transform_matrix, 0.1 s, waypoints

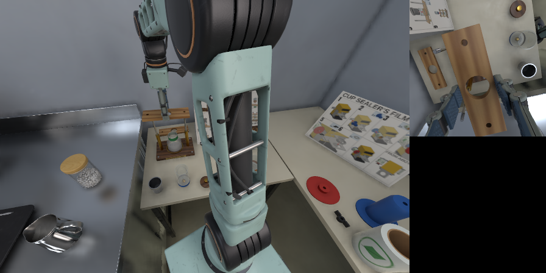R 503 -4 315, 5 3 -100, -95 31 -4, 57. Base. Camera -9 96 669, 61 -34 -71, -48 -88 0
matrix: -0.311 -0.949 0.047 0.503 -0.950 0.312 0.027 -0.004 -0.040 -0.036 -0.999 0.315; gripper: 0.057
base: 0.000 0.000 0.000

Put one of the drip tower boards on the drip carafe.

matrix: -0.306 -0.951 0.045 0.521 -0.951 0.308 0.025 -0.010 -0.037 -0.035 -0.999 0.313; gripper: 0.045
